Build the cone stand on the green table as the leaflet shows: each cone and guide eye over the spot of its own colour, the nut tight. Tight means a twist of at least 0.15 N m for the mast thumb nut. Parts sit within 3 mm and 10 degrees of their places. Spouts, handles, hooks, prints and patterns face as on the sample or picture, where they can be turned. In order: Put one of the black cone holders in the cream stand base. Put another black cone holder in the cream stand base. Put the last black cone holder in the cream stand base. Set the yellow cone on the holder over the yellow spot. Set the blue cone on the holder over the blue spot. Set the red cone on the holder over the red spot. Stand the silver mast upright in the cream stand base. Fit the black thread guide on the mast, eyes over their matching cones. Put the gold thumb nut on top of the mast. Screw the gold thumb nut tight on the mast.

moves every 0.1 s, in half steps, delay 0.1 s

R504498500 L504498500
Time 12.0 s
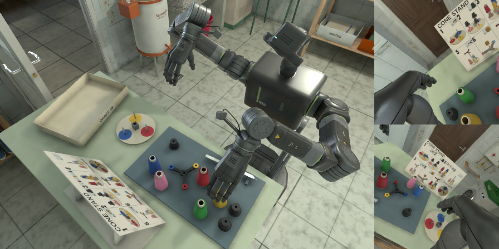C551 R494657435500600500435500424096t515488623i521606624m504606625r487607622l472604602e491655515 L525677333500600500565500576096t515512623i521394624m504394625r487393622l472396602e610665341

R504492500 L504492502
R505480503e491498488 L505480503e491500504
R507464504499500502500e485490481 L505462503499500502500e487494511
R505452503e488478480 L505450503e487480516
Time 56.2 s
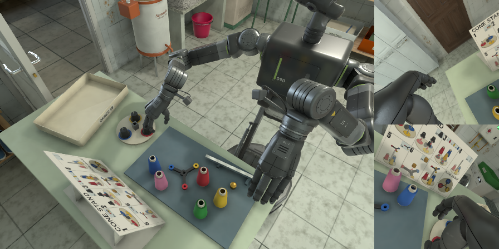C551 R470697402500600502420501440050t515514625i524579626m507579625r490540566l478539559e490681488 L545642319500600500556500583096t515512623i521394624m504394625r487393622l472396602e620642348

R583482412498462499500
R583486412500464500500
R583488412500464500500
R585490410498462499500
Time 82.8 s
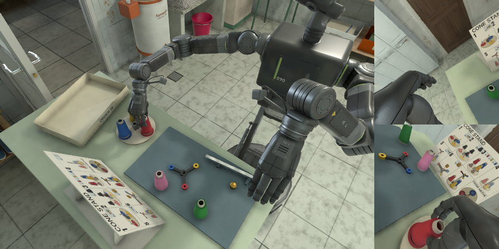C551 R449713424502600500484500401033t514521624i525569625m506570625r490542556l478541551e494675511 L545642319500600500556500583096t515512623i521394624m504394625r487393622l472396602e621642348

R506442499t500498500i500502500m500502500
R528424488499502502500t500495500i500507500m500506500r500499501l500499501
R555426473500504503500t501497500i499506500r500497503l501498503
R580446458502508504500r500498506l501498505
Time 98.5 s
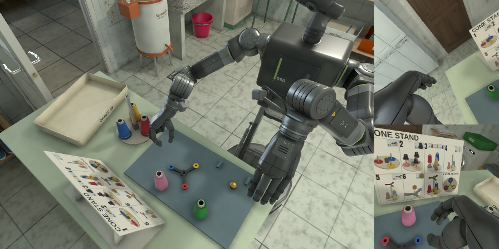C551 R478694379514594469402508481025t515527625i524567626m506567625r490540566l479539559e496690466 L545642319500600500556500583096t515512623i521394624m504394625r487393622l472396602e620642348

R558576431531512512500
R555580436529512511500
R551584441528510509500
R540580457519508508500e542508444
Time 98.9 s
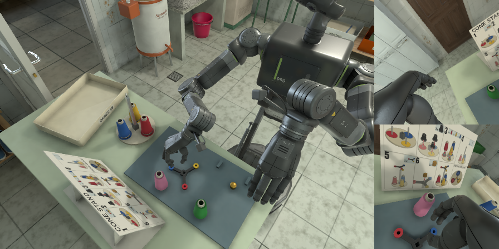C551 R489710366504599490401503490025t515527625i524567626m506567625r490540566l479539559e504692446 L545642319500600500556500583096t515512623i521394624m504394625r487393622l472396602e620642348

R527568472511504505500
R512542489505502503500
hold
hold
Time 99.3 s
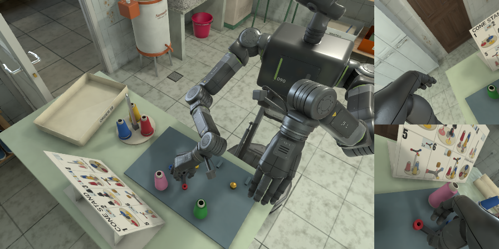C551 R494724360500600500400500494025t515527625i524567626m506567625r490540566l479539559e511694438 L546642319500600500556500583096t515512623i521394624m504394625r487393622l472396602e620642348

hold
hold
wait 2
R500498503
hold
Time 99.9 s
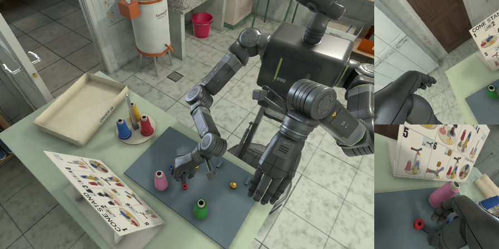C551 R494724360500600500400500494025t515527625i524567626m506567625r490540566l479539559e511694438 L546642319500600500556500583096t515512623i521394624m504394625r487393622l472396602e620642348

hold
hold
R500510500
R501520498
R503526500
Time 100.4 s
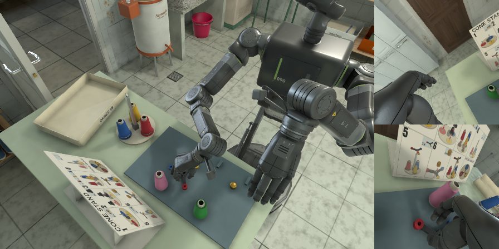C551 R494725360500600500400500494025t515527625i524567626m506567625r490540566l479539559e511694439 L546642319500600500556500583096t515512623i521394624m504394625r487393622l472396602e620642348

R502522501
R502516501
R502508501
R502502501500500500500
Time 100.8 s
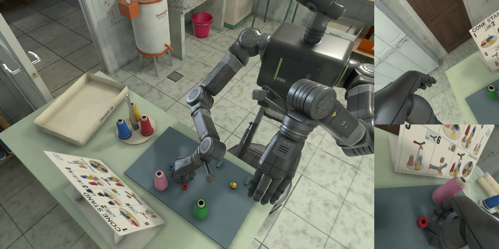C551 R494730360500600500400500494025t515527625i524567626m506567625r490540566l479539559e512696439 L545642319500600500556500583096t515512623i521394624m504394625r487393622l472396602e620642348

hold
hold
hold
Rt500506500i500493500m500495500
R502496501500502500500
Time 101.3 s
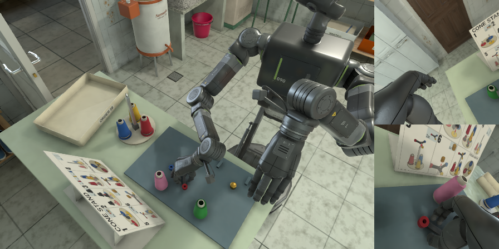C551 R494731360500600500400500494024t515527625i524567626m506566625r490540566l479539559e512696439 L545642319500600500556500583096t515512623i521394624m504394625r487393622l472396602e620642348

Rt500507500i499493500m500495500
R502496501500500500500t500506500i499493500m500495500
R502498501t500506500i500493500m500495500
Rt500501499i500498499m500495500
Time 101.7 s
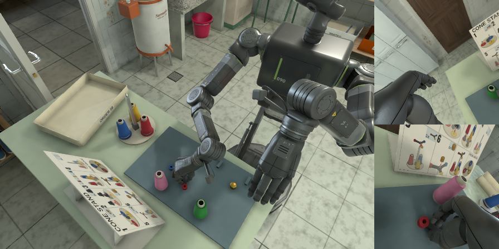C551 R494731359500600500400500495010t515534625i524558626m506559626r490540566l479539559e512696439 L546642319500600500556500583096t515512623i521394624m504394625r487393622l472396602e620642348

Rt500504499i500497499m500499500
R502496501t501511497i499493498m500497498r500500499
R502484501t502518494i498491497m500495496r500500497l500501498
R500468503t502521493i497488496m499492496l501500497
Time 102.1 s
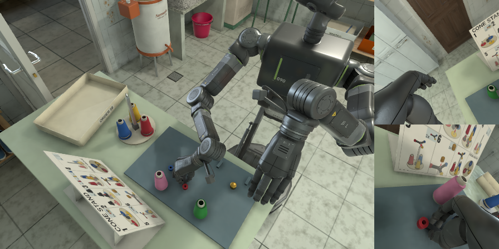C551 R494731360500600500400500495008t515535625i524557626m506558626r490540566l479539559e512696439 L546642319500600500556500583096t515512623i521394624m504394625r487393622l472396602e620642348

R496448509500496500500m499491496r500500497l501500497
R489434519500490500500r500500497l501501497
R476422537500482500500r500500497l500500497
R462418554500476500500t504520493r500500497l500500498e445470554
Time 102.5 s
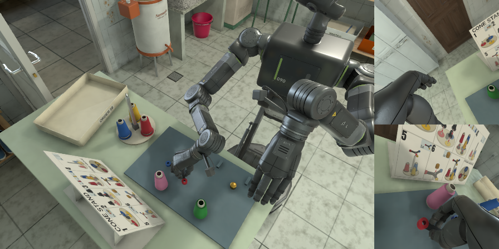C551 R492720362500600500400500490006t514536625i524556626m506558625r490540561l479540555e510693440 L546642319500600500556500583096t515512623i521394624m504394625r487393622l472396602e620642348

R453418564500470500500r500500497l500500498
R449422569500466500500
R449424569500466500500
R448426571500466500500r499501498l500501499
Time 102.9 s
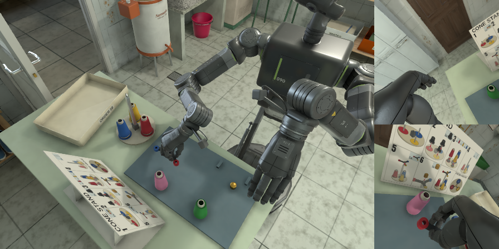C551 R484706373500600500404500472006t514536625i524556626m506558625r491540558l479539553e499688453 L545642319500600500556500583096t515512623i521394624m504394625r487393622l472396602e620642348

R447426573500464500500
R449428574500464500500
R447432575500464500500r500502499l500501499
R447434575501464498500
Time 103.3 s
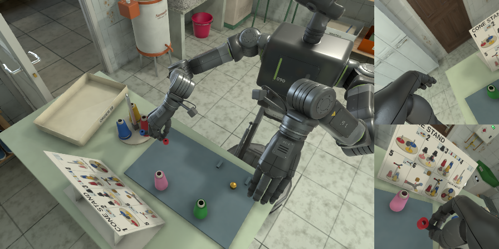C551 R472690389500600499415500447006t514536625i524556626m506558625r490541557l478541552e491681469 L545642319500600500556500583096t515512623i521394624m504394625r487393622l472396602e620642348

R445434576500462500500e483456581
R445434576500462500500
R443438578500462500500
R445438579500462500500
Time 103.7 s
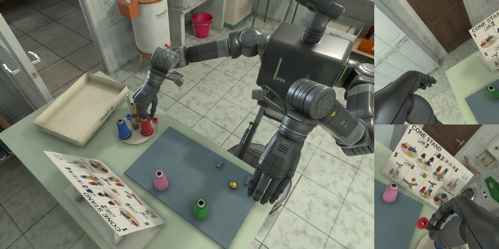C551 R460678404500600500432500427006t514536625i524556626m506558625r490543556l478541551e487673486 L545642319500600500556500583096t515512623i521394624m504394625r487393622l472396602e620642348

R445444579500460500500
R445452579500460500500
R445466576500462500500
R453484567500468503500
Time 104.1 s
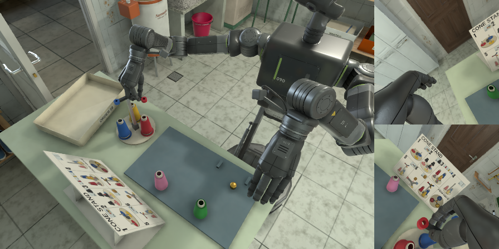C551 R448668420501600499454500411006t514536625i524556626m506558625r490543556l478541551e487666496 L545642319500600500556500583096t515512623i521394624m504394625r487393622l472396602e620642348

R472510544500480503500
R489528519502490501500
R500524503
hold
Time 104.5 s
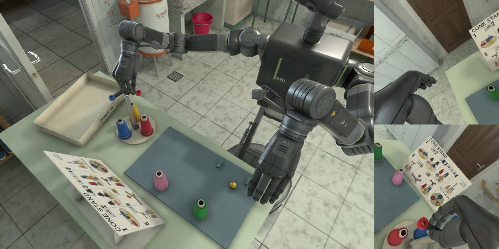C551 R443670428500600500466500406006t514536625i524556626m506558625r490543556l478541551e488665501 L545642319500600500556500583096t515512623i521394624m504394625r487393622l472396602e620642348

hold
R504496501
hold
hold
R504500501497508500500
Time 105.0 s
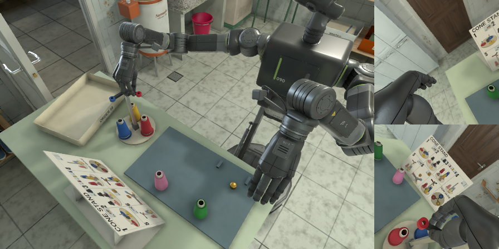C551 R443671427500600500466500406006t514536625i524556626m506558625r490543556l478541551e488665501 L545642319500600500556500583096t515512623i521394624m504394625r487393622l472396602e620642348

R504504501494512498500
R504514501496510499500
R503522500
R504522501
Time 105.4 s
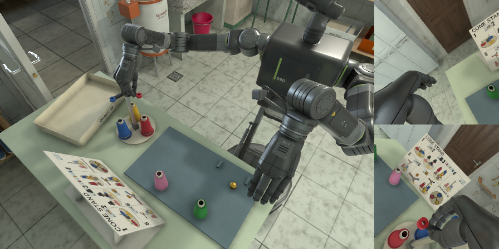C551 R443673427501600498460498408006t514536625i524556626m506558625r490543556l478541551e489666504 L545642319500600500556500583096t515512623i521394624m504394625r487393622l472396602e620642348

R504514501
R504510501
R503508500
R503508500
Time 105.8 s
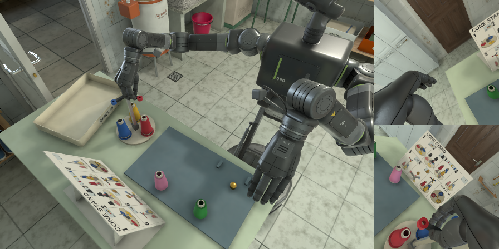C551 R443677427500600498460498408006t514536625i524556626m506558625r490543556l478541551e490667506 L545642319500600500556500583096t515512623i521394624m504394625r487393622l472396602e620642348

R503506500
hold
hold
hold
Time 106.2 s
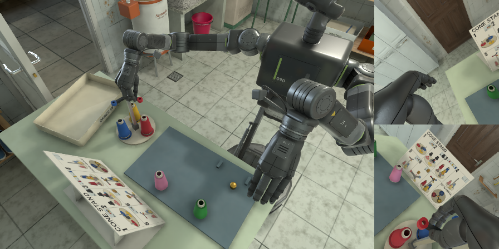C551 R443678427500600498460498408006t514536625i524556626m506558625r490543556l478541551e490667506 L545642319500600500556500583096t515512623i521394624m504394625r487393622l472396602e620642348

hold
hold
R504496501
hold
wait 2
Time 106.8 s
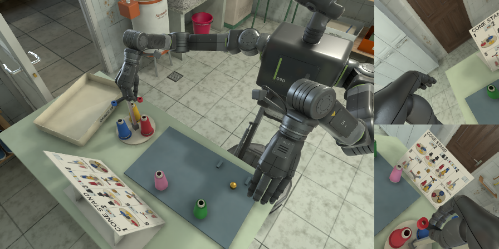C551 R443678427500600498460498408006t514536625i524556626m506558625r490543556l478541551e490667507 L545642319500600500556500583096t515512623i521394624m504394625r487393622l472396602e620642348

R504498501500502500500t502510497i499494498m500496498
Rt501500500i500499500m500499500
R504496501500500500500t500499500i500501500m500501500
R506492499t500499500i500502500m500502500
